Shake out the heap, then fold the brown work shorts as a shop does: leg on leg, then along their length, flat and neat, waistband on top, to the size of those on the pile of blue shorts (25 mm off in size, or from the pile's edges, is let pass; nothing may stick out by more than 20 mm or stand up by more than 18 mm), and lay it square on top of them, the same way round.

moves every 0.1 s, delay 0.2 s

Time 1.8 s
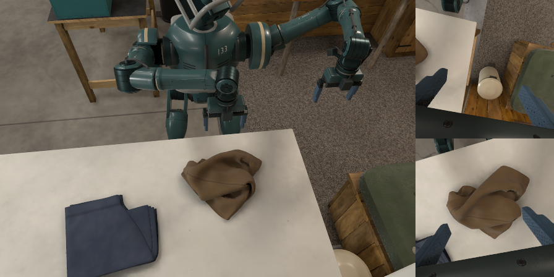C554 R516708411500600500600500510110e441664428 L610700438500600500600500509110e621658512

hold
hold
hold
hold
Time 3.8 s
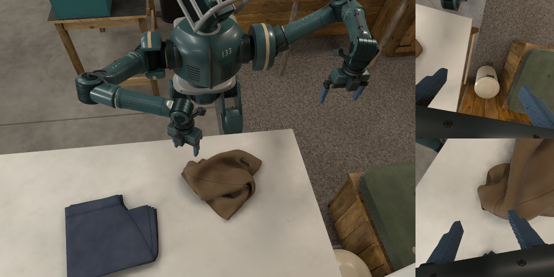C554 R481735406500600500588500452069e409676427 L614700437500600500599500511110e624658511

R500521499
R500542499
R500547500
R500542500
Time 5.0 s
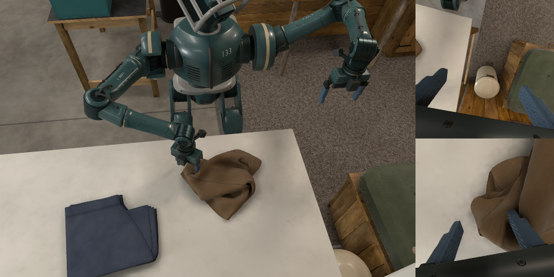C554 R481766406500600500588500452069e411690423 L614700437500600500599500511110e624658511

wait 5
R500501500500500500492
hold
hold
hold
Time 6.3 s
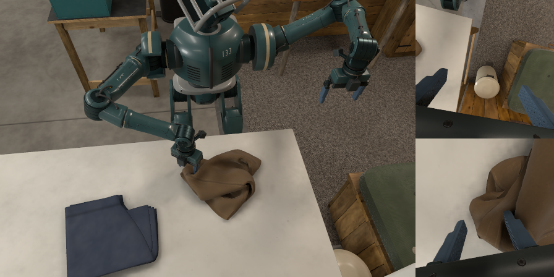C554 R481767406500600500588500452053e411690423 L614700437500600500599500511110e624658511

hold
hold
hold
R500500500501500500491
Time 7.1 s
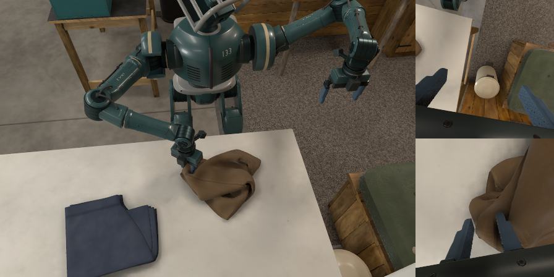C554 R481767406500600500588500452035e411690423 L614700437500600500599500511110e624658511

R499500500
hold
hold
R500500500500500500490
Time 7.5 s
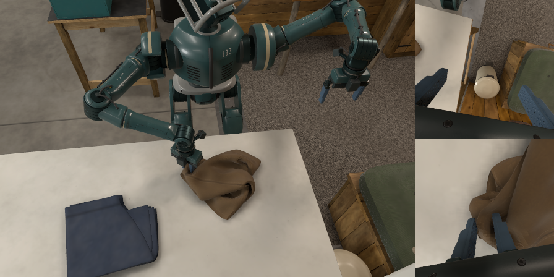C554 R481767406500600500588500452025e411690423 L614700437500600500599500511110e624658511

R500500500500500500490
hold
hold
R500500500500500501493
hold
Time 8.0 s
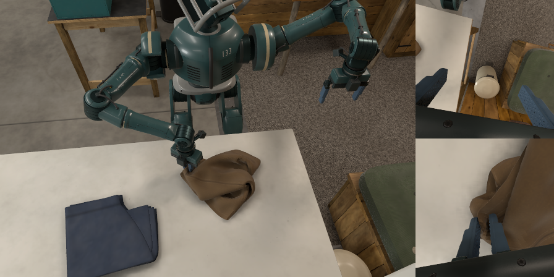C554 R481767406501600500588500452015e411690423 L614700437500600500599500511110e624658511

R500501500500500500500
hold
R500500500500500500495
R500500500
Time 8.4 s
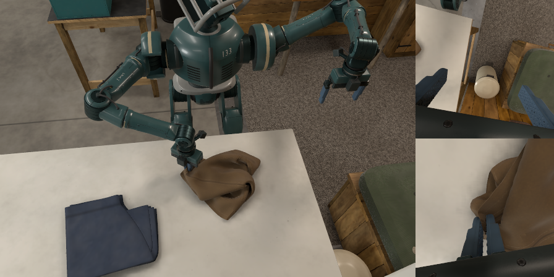C554 R481767406500600500588500452007e411690423 L614700437500600500599500511110e624658511

hold
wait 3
R500499500 L500499500
R500495500e500494500 L500495500e500494500
R500489500e500488500 L500489500e500488500
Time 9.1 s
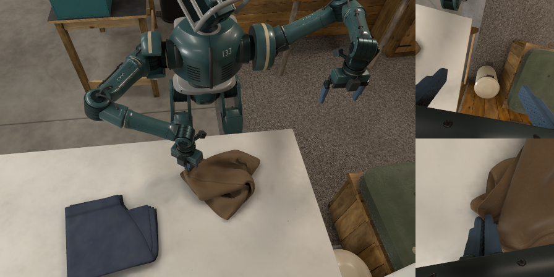C554 R481767406500600500588500452003e411690423 L614700437500600500599500511110e624658511

R499484500e500483500 L500483500e500483500
R500479500e500480500 L500479500e500480500
R500474500e499477501 L500474500e499477500
R500475500e499477501 L500475500e499478500
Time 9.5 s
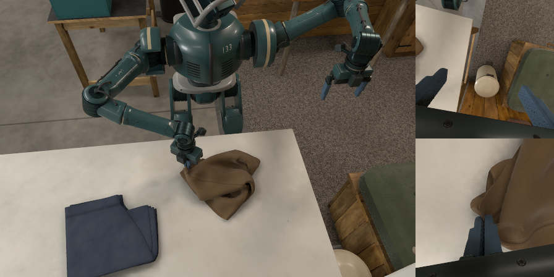C554 R481761406500600500588500452003e411685423 L614694437500600500599500511110e624653511

R500478500e500479500 L500479500e500479500
R500480500e500480500 L500481500e500480500
R500480500e500480500 L500480500e500480500
R500479500e500479500 L500479500e500480500
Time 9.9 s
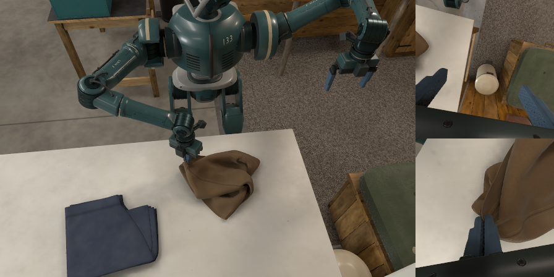C554 R481749406500600500588500452003e411673423 L614683437500600500599500511110e624641510

R500480500e500480500 L500481500e500480500
R500481500e500481500 L500481500e500481500
R500481500e500481500 L500481500e500481500
R500481500e500481500 L500481501e500481500
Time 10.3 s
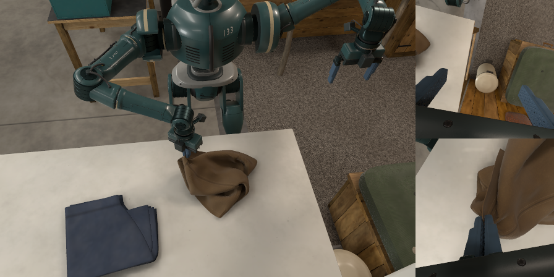C554 R481740406500600500588500452003e411665423 L614673437500600500599500511110e624632510

R500480500e500480500 L500481501e500481500
R500481500e500481500 L500481500e500481500
R500482500e500482500 L500483500e501482500
R500480500e500480500 L500481500e501480500
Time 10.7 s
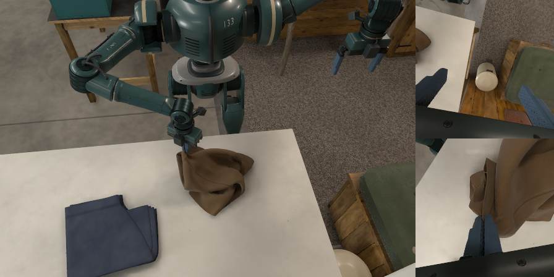C554 R481733406500600500588500452003e411658423 L614666437500600500599500511110e624626511

R500479500e500478500 L500479500e500479500
R500480500e500479500 L500480500e500480500
R500484500e500482500 L500485500e501482500
R500490500e500487499 L500491500e502487500
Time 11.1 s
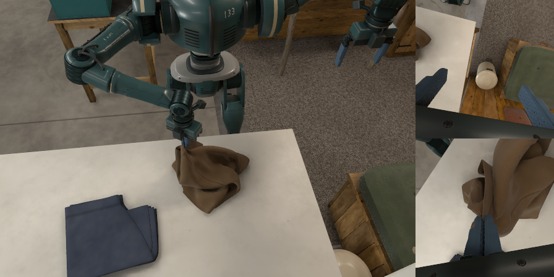C554 R481724406500600500588500452003e411649423 L614657437500600500599500511110e624617510

L500496500
hold
hold
hold
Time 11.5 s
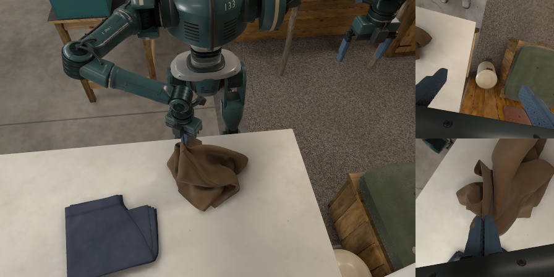C554 R481721406500600500588500452003e411644423 L614654437500600500599500511110e624612511

hold
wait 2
R504483499498503498500
R508467497496505496500
R510462497495506496500
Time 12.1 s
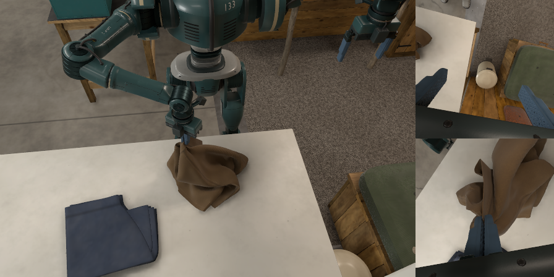C554 R481720406500600500587500452003e411643423 L614654437500600500599500511110e624612511

R510463497495506496500
R510462496496506495500
R509463496496506495500
R509463496495507495500e501482505
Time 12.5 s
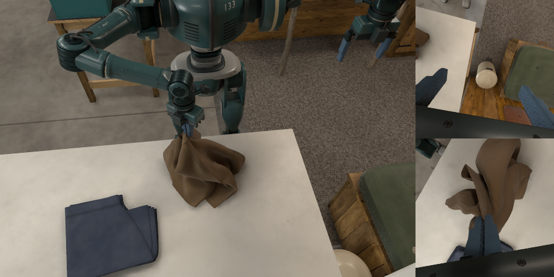C554 R485706405506600493583491445003e410637425 L614654437500600500599500511110e624612511

R510462496495507495500e501479506
R510463497495506495500e501483505
R509463496495506496500e502485504
R509463496495506496500e503484505
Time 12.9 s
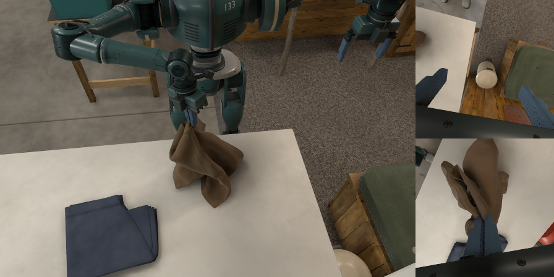C554 R489689403512598485576481438003e409630427 L614654437500600500599500511110e624612511

R510462496495506495500e504484505
R510463496495507495500e504485505
R509463496495507495500e505484505
R509462496495506495500e505484506
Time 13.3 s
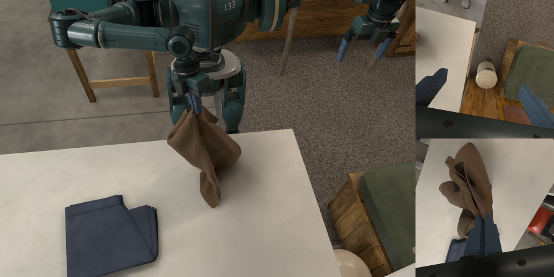C554 R494673401517596476568471433003e411623429 L614654437500600500599500511110e624612511

R510462496495506495500e507484506
R510463496495506495500e508484506
R509462496495506495500
R509462496495507496500
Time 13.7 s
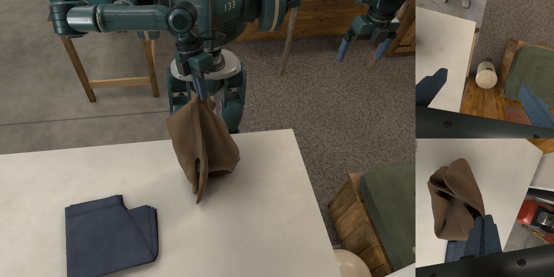C554 R498654399522592466558460429003e414614432 L614654437500600500599500511110e624612511

R509463496495507496500
R510462496495506495500
R509462496495506495500
R508463497495506495500
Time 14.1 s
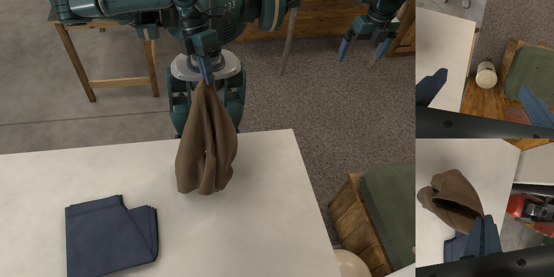C554 R502640397524588459549452427003e417609434 L614654437500600500599500511110e624612511

R508464497495506495500
R505478498496504498500
R502493499
hold
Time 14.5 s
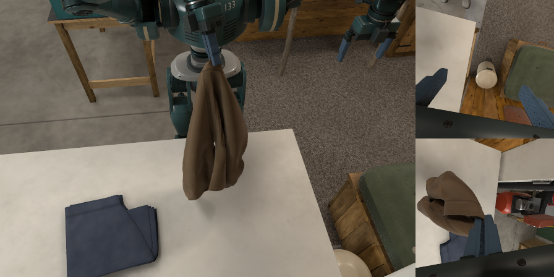C554 R506623395526583450538444426003e422603437 L614654437500600500599500511110e624612511

hold
hold
R500499501
hold
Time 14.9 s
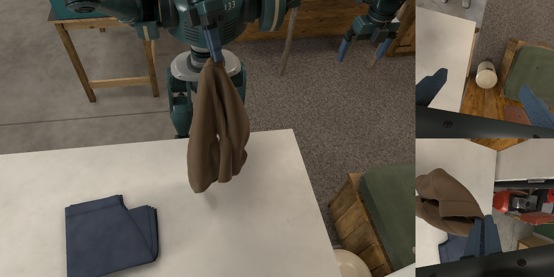C554 R506622395525582449537443427003e423602437 L614654437500600500599500511110e624612511

hold
hold
R500499501
hold
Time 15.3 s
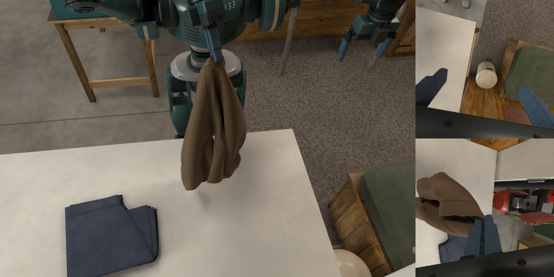C554 R506622395525582449537443427003e423602437 L614654437500600500599500511110e624612511

hold
hold
hold
hold
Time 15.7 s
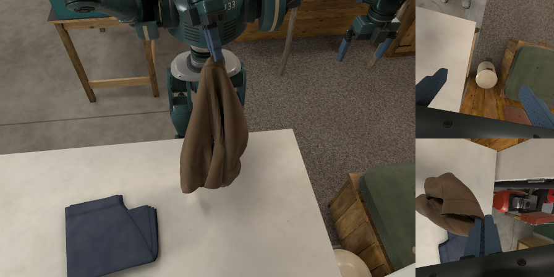C554 R506622395525582449537443427003e423602437 L614654437500600500599500511110e624612511

hold
hold
hold
hold
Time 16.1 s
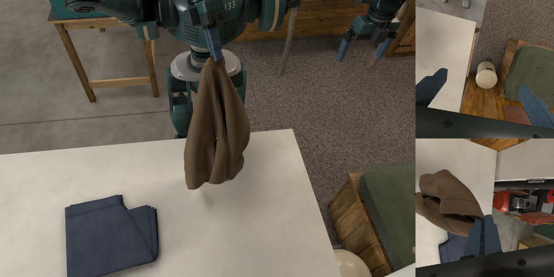C554 R506622395525582449537443427003e423602437 L614654437500600500599500511110e624612511

hold
hold
hold
hold
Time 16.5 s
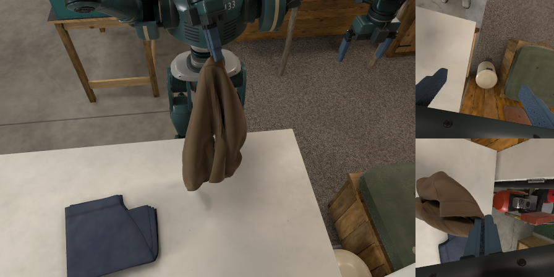C554 R506622395525582449537443427003e423602437 L614654437500600500599500511110e624612511

hold
hold
hold
hold
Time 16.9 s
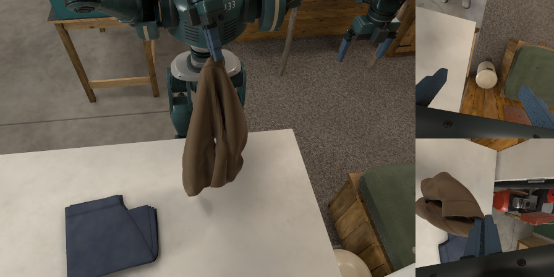C554 R506622395525582449537443427003e423602437 L614654437500600500599500511110e624612511

hold
hold
hold
hold
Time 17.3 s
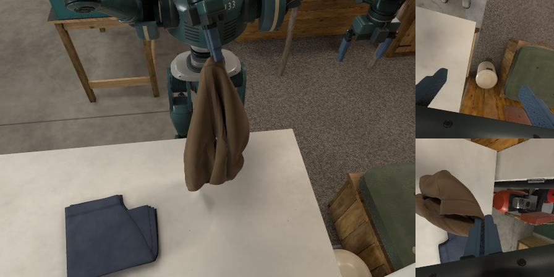C554 R506622395525582449537443427003e423602437 L614654437500600500599500511110e624612511

hold
hold
hold
hold
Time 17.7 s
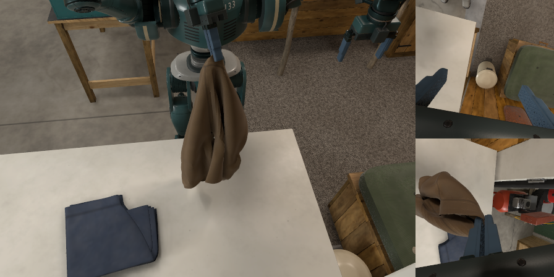C554 R506622395525582449537443427003e423602437 L614654437500600500599500511110e624612511

hold
hold
hold
hold
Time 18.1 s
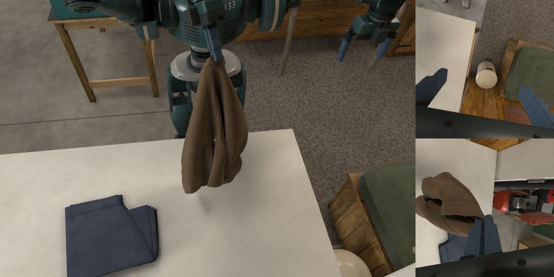C554 R506622395525582449537443427003e423602437 L614654437500600500599500511110e624612511

hold
hold
hold
hold
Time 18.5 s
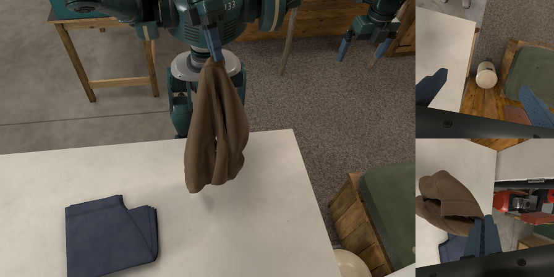C554 R506622395525582449537443427003e423602437 L614654437500600500599500511110e624612511

hold
hold
hold
hold
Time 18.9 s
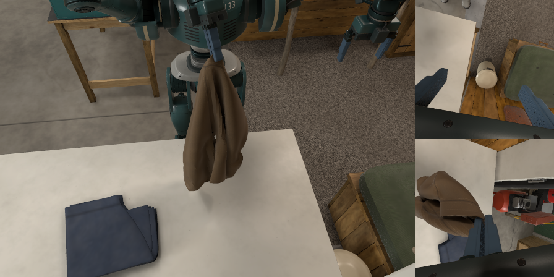C554 R506622395525582449537443427003e423602437 L614654437500600500599500511110e624612511

hold
hold
hold
hold
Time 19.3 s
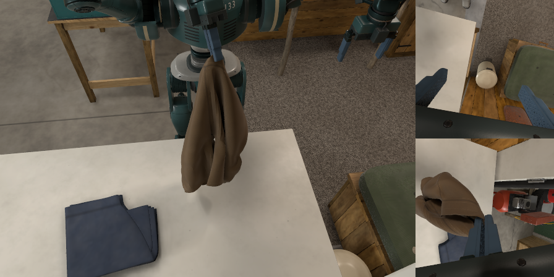C554 R506622395525582449537443427003e423602437 L614654437500600500599500511110e624612511

hold
hold
hold
hold
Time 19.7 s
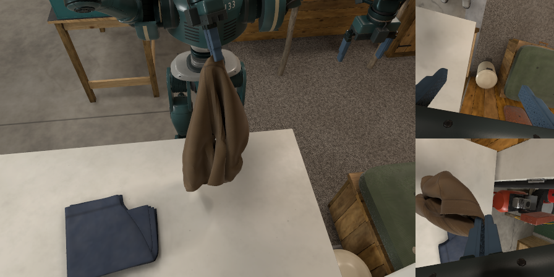C554 R506622395525582449537443427003e423602437 L614654437500600500599500511110e624612511

hold
hold
hold
hold
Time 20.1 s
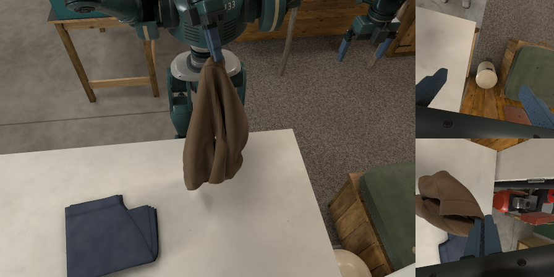C554 R506622395525582449537443427003e423602437 L614654437500600500599500511110e624612511

hold
hold
hold
hold
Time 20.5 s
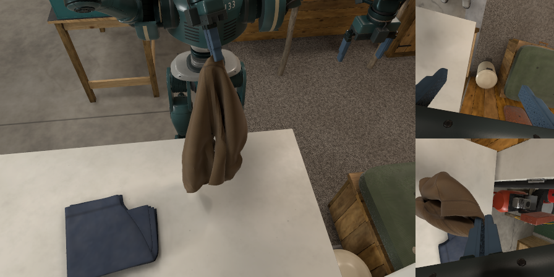C554 R506622395525582449537443427003e423602437 L614654437500600500599500511110e624612511

hold
hold
hold
hold
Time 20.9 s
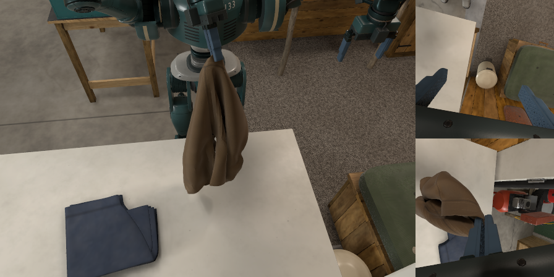C554 R506622395525582449537443427003e423602437 L614654437500600500599500511110e624612511

hold
hold
hold
hold
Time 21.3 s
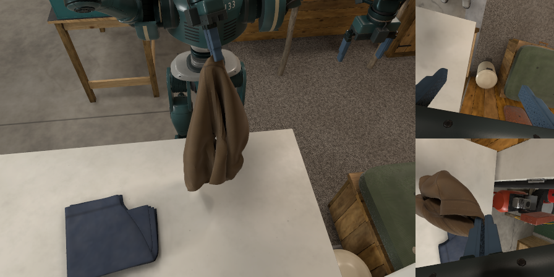C554 R506622395525582449537443427003e423602437 L614654437500600500599500511110e624612511

hold
hold
hold
hold
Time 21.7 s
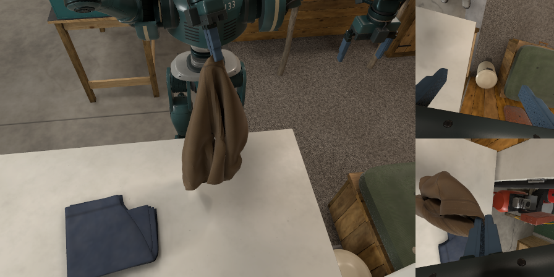C554 R506622395525582449537443427003e423602437 L614654437500600500599500511110e624612511

hold
hold
hold
hold
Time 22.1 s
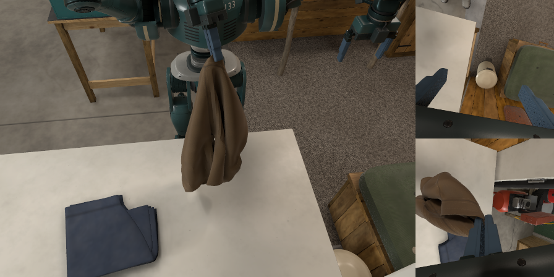C554 R506622395525582449537443427003e423602437 L614654437500600500599500511110e624612511

hold
hold
hold
hold
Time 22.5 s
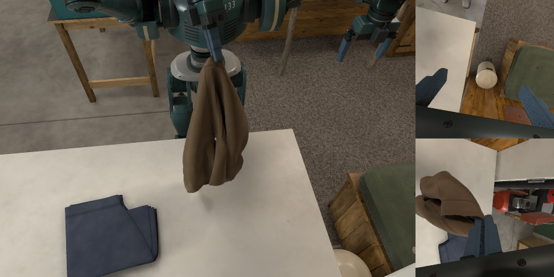C554 R506622395525582449537443427003e423602437 L614654437500600500599500511110e624612511

hold
hold
hold
hold
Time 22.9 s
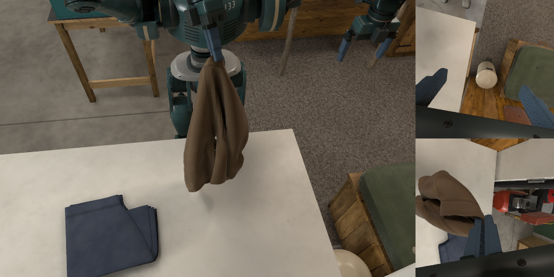C554 R506622395525582449537443427003e423602437 L614654437500600500599500511110e624612511

hold
hold
hold
hold
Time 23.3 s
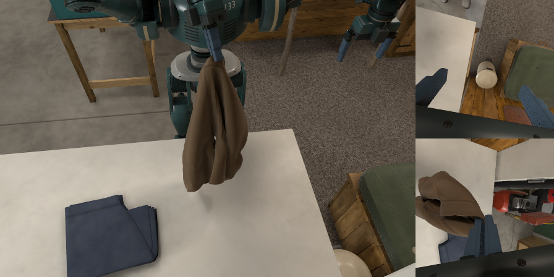C554 R506622395525582449537443427003e423602437 L614654437500600500599500511110e624612511

hold
hold
hold
hold
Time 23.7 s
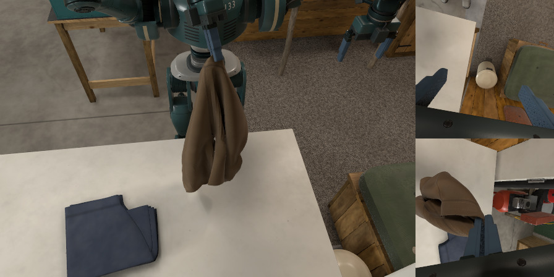C554 R506622395525582449537443427003e423602437 L614654437500600500599500511110e624612511

hold
hold
hold
hold
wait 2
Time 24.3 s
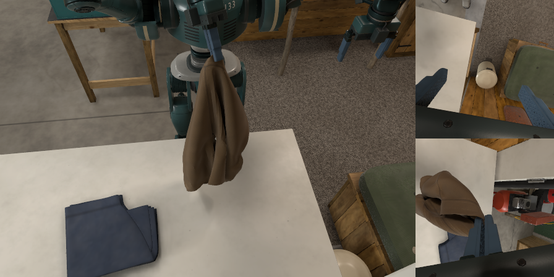C554 R506622395525582449537443427003e423602437 L614654437500600500599500511110e624612511

hold
hold
hold
hold
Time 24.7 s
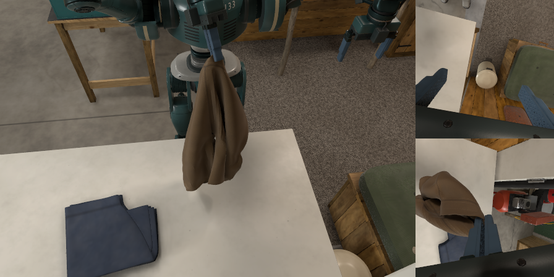C554 R506622395525582449537443427003e423602437 L614654437500600500599500511110e624612511

hold
R499499498501505498500 L492500497502495504500
R498499496503509496500 L484499494504490508496
R498499496504511495500 L482499493505488509500
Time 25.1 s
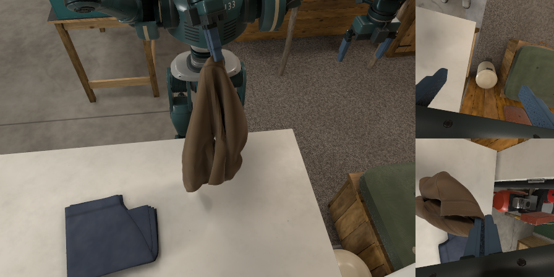C554 R506622395525582449536443426003e423602437 L613654437499600500599501512110e624612511

R498500496504511496500e503496503 L482499494505488509500
R498499496504511496500 L482499494505489510500
R498499497503511496500 L482498494505489510495
R498499496503511496500 L482498493505488510500
